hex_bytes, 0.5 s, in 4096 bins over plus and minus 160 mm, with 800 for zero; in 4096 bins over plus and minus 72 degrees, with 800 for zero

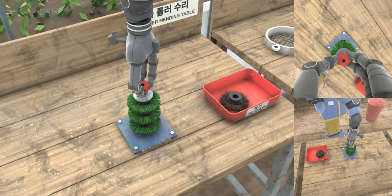R -33 558 677, -1 100 1, 32 -1 95, 24, tips 0 -24 177, 15 23 178, -15 23 178. Base. Camera 746, -3 67 74, 100 4 0

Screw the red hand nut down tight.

80D8067F77FE7FDCE7F368008D77B98007657CD8007577CE800800800
